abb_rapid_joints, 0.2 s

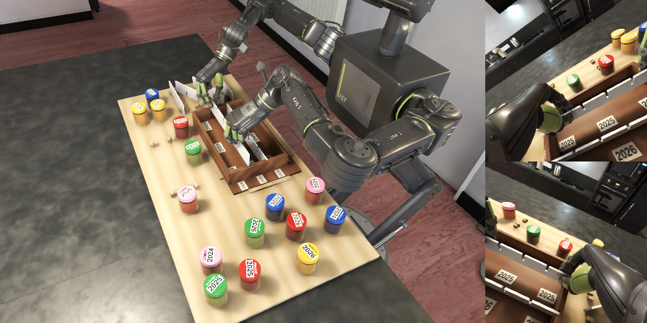R joints 123 76 -117 126 75 -51 60, 453 -246 96, 7 31 -95, 100 2 8, 0, tips 15 38 124, 24 53 126, 6 53 124, -10 42 56, -22 42 51. L joints 97 16 -85 113 57 -90 99, 450 -51 101, 7 -15 -99, -100 -1 -7, 0, tips 15 -39 124, 24 -53 126, 6 -54 125, -10 -43 56, -22 -42 51. Torso joints 375. Base. Camera 741 654 759, -29 -65 -70, -92 40 0
T_ROB_R: MoveAbsJ [123.0,76.3,-116.7,125.7,75.5,-51.0,60.4], vmax, fine, tool0;
T_ROB_R: g_MoveTo 0.0;
T_ROB_R: Set_thumb [14.9,38.3,124.1];
T_ROB_R: Set_index [23.9,52.9,125.9];
T_ROB_R: Set_middle [5.6,53.3,124.4];
T_ROB_R: Set_ring [-9.9,42.5,56.0];
T_ROB_R: Set_little [-21.9,42.2,50.9];
T_ROB_L: MoveAbsJ [97.4,15.9,-85.5,112.8,57.0,-90.5,99.2], vmax, fine, tool0;
T_ROB_L: g_MoveTo 0.0;
T_ROB_L: Set_thumb [14.7,-39.0,124.3];
T_ROB_L: Set_index [23.8,-53.3,125.8];
T_ROB_L: Set_middle [5.6,-53.6,125.3];
T_ROB_L: Set_ring [-9.9,-43.0,55.8];
T_ROB_L: Set_little [-22.0,-41.9,50.6];
Set_torso [374.5];
Set_base [0.0,0.0,0.0];

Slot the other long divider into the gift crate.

T_ROB_R: MoveAbsJ [122.3,75.8,-117.1,126.2,73.5,-50.9,61.6], vmax, fine, tool0;
T_ROB_R: Set_thumb [15.2,48.7,120.7];
T_ROB_R: Set_index [22.0,47.2,123.6];
T_ROB_R: Set_middle [5.4,49.7,122.7];
T_ROB_R: Set_ring [-10.0,42.7,55.8];
T_ROB_R: Set_little [-21.6,42.2,50.7];
T_ROB_L: MoveAbsJ [97.1,16.7,-87.1,113.7,56.0,-88.9,100.7], vmax, fine, tool0;
T_ROB_L: Set_thumb [16.2,-51.7,119.6];
T_ROB_L: Set_index [22.0,-46.0,122.9];
T_ROB_L: Set_middle [5.5,-49.5,122.9];
T_ROB_L: Set_ring [-10.0,-43.2,55.7];
T_ROB_L: Set_little [-21.6,-41.9,50.5];
Set_base [-0.1,0.1,0.0];
